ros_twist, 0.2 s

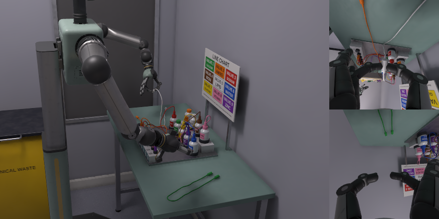R 423 -504 228, 86 20 -47, -23 97 -1, 24, tips 0 -22 129, 23 99 132, 0 20 131, -23 102 129. L 518 300 200, 6 -54 -84, 99 10 0, 7, tips 0 14 129, 23 -77 145, 0 -11 131, -23 -79 144. Base. Camera -143 -1787 993, 31 87 -39, 95 -32 3

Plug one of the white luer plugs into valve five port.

right_twist: {linear: {x: 0.000, y: 0.000, z: 0.000}, angular: {x: 0.00, y: 0.00, z: 0.00}}
right_gripper: {position: 0.024}
right_thumb: {thumb_x: 0.000, thumb_y: 0.000, thumb_z: 0.000}
right_index: {index_x: 0.000, index_y: 0.000, index_z: 0.000}
right_middle: {middle_x: 0.000, middle_y: 0.000, middle_z: 0.000}
right_ring: {ring_x: 0.000, ring_y: 0.000, ring_z: 0.000}
left_twist: {linear: {x: -0.082, y: -0.217, z: 0.111}, angular: {x: -0.56, y: -0.07, z: 0.45}}
left_gripper: {position: 0.000}
left_thumb: {thumb_x: 0.000, thumb_y: 0.000, thumb_z: 0.000}
left_index: {index_x: 0.000, index_y: 0.000, index_z: 0.000}
left_middle: {middle_x: 0.000, middle_y: 0.000, middle_z: 0.000}
left_ring: {ring_x: 0.000, ring_y: 0.000, ring_z: 0.000}
cmd_vel: {linear: {x: 0.000, y: 0.000}, angular: {z: 0.00}}
